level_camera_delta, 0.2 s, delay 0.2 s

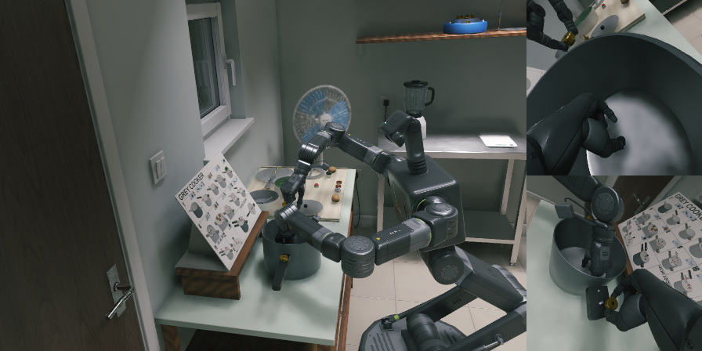R 71 758 1490, 0 100 0, -75 0 -66, 10, tips 15 30 124, 15 64 125, 7 45 63, -10 43 56, -22 42 51. L 40 890 1356, 0 99 -16, 8 -16 -98, 17, tips 15 -23 125, 16 -68 125, 6 -43 75, -10 -40 66, -22 -39 60. Base. Camera 911, -3 38 92, 100 7 0

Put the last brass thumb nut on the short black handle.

R506505492500500502490t501513496i502487496r500500500l501499500 L502520494496500498509t500500500i498482502m500500500r500500501l500499500 B500500500
